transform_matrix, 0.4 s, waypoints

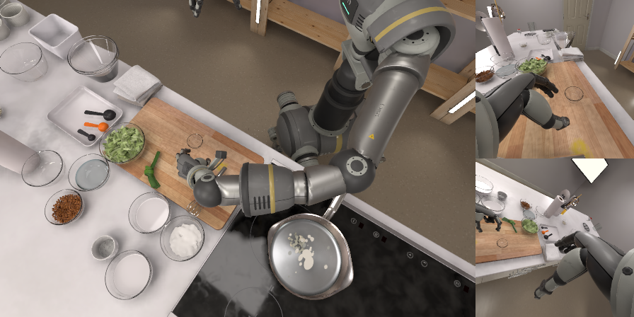R 539 42 370, 0 0 -100, 100 0 0, 81, tips 13 -10 103, 18 89 104, 3 90 105, -11 90 102, -24 88 86. L 656 268 84, -29 -51 -81, -85 52 -2, 50, tips 13 -8 104, 20 -71 106, 5 -70 105, -8 -34 55, -18 -33 50. Camera 601 595 788, -8 -39 -92, -98 20 0
right matrix: 0.000 1.000 -0.001 0.539 1.000 0.000 0.001 0.042 0.001 -0.001 -1.000 0.370; gripper: 0.081; thumb: 0.013 -0.010 0.103; index: 0.018 0.089 0.104; middle: 0.003 0.090 0.105; ring: -0.011 0.090 0.102; little: -0.024 0.088 0.086
left matrix: -0.433 -0.853 -0.290 0.656 -0.683 0.521 -0.513 0.268 0.589 -0.024 -0.808 0.084; gripper: 0.050; thumb: 0.013 -0.008 0.104; index: 0.020 -0.071 0.106; middle: 0.005 -0.070 0.105; ring: -0.008 -0.034 0.055; little: -0.018 -0.033 0.050

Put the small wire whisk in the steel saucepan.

right matrix: 0.000 1.000 0.000 0.539 1.000 0.000 0.001 0.042 0.001 0.000 -1.000 0.370
left matrix: -0.626 -0.731 -0.273 0.639 -0.668 0.683 -0.296 0.336 0.402 -0.003 -0.916 0.080; gripper: 0.037; thumb: 0.013 -0.014 0.104; index: 0.020 -0.065 0.106; middle: 0.005 -0.063 0.105; ring: -0.009 -0.034 0.055; little: -0.018 -0.033 0.049
